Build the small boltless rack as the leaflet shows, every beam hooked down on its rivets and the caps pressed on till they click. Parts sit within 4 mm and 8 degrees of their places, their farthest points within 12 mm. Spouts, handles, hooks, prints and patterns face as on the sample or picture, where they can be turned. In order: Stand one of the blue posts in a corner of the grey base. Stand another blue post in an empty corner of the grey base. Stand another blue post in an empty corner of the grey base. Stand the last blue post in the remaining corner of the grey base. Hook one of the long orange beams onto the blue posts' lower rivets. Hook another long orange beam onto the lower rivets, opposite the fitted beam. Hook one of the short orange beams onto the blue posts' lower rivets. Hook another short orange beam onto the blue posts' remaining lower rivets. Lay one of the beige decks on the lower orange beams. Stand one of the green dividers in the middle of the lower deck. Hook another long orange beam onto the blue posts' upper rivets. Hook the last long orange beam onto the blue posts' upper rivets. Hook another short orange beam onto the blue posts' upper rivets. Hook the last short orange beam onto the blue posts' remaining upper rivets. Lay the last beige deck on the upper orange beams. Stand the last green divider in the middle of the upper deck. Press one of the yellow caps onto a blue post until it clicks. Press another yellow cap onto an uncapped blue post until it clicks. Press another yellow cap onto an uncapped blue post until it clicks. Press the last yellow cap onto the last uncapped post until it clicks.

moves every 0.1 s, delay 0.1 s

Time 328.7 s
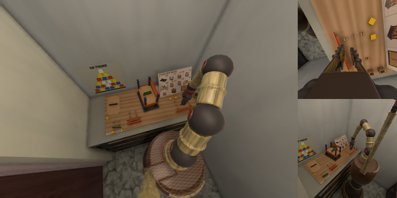C558 R592732383499600500497500600020e572572334

R529521486500486499500
R521514490500490499500
R513509493500494499500
R505503497501497499500
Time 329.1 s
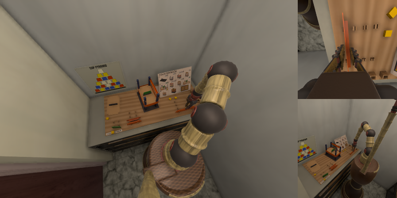C558 R604742377499600499477501597020e582580335

hold
R499498498
hold
hold
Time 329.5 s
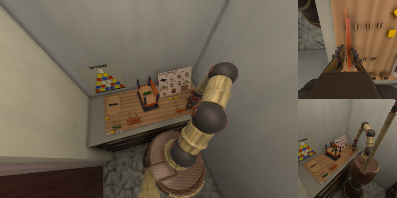C558 R606743377499600500475500597020e583580335

hold
hold
R499498499
R498498499
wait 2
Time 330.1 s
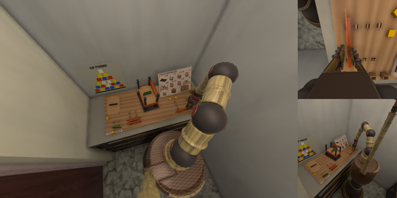C558 R605743377499600500475500597020e583580335

hold
R499501499
R499505499
R499509499499499500500
R499511499499499499480
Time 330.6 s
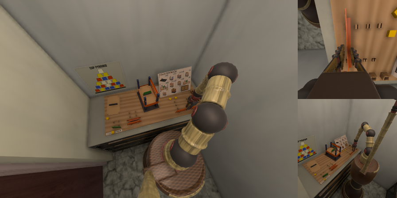C558 R605745377499600500475500597020e583583336

R499510499500500499500
R499507498
R499502499
R499499499
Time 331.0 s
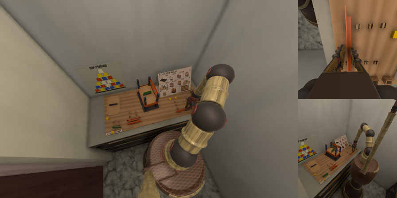C558 R605750376500600499474501597014e583585337

hold
R500498499
hold
hold
